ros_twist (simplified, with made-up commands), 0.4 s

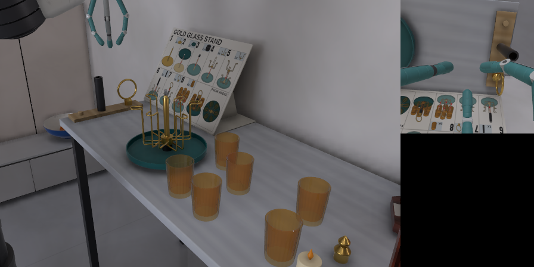R 563 -17 265, -1 -1 -100, 82 57 -2, 43, tips 0 -29 199, 23 13 199, -23 14 199. Base. Camera -395 -708 482, 84 34 -41, 38 -92 1

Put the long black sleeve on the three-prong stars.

twist: {linear: {x: 0.081, y: 0.151, z: -0.165}, angular: {x: 0.01, y: -0.01, z: 0.44}}
gripper: {position: 0.048}
thumb: {thumb_x: 0.000, thumb_y: 0.000, thumb_z: 0.000}
index: {index_x: 0.000, index_y: 0.000, index_z: 0.000}
middle: {middle_x: 0.000, middle_y: 0.000, middle_z: 0.000}
cmd_vel: {linear: {x: 0.000, y: 0.000}, angular: {z: 0.000}}
